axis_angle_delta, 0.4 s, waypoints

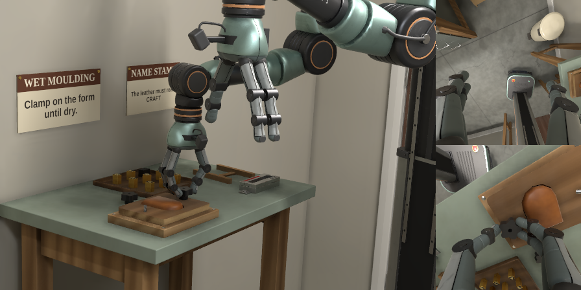R 387 -265 59, 0 0 -100, 100 -1 0, 24, tips 0 -21 146, 12 21 148, -12 21 147. L 569 215 295, 0 0 -100, 0 -100 0, 126, tips 0 75 145, 12 -74 147, -12 -74 147. Base. Camera 1120 1073 469, -51 -84 -20, -86 51 5

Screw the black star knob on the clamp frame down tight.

right position: 0.0 -0.1 0.0; gripper: 0.9; thumb: 0.0 0.1 -0.1; index: 0.0 -1.1 -0.1; middle: 0.0 -0.1 -0.1
left position: 0.0 0.0 0.0
base: 0.0 0.0 0.0
